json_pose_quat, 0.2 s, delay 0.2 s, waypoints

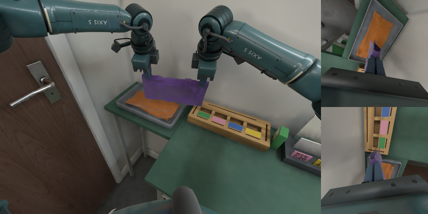R 576 -76 193, 29 -6 -96, -95 8 -29, 2. L 597 125 191, 28 -3 -96, 95 -12 28, 3. Base. Head 8 42. Camera 112 11 479, 74 10 -67, 14 -99 0
{"right": {"position": [0.576, -0.076, 0.193], "rotation": [0.089, -0.666, 0.731, -0.121], "gripper": 0.002}, "left": {"position": [0.597, 0.125, 0.191], "rotation": [0.104, 0.741, 0.657, 0.097], "gripper": 0.003}, "base": [0.000, 0.000, 0.000], "head": [0.138, 0.732]}

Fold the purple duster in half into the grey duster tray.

{"right": {"position": [0.603, -0.052, 0.183], "rotation": [0.098, -0.633, 0.755, -0.143]}, "left": {"position": [0.644, 0.151, 0.181], "rotation": [0.128, 0.767, 0.620, 0.106], "gripper": 0.004}, "base": [0.000, -0.001, -0.001], "head": [0.136, 0.732]}
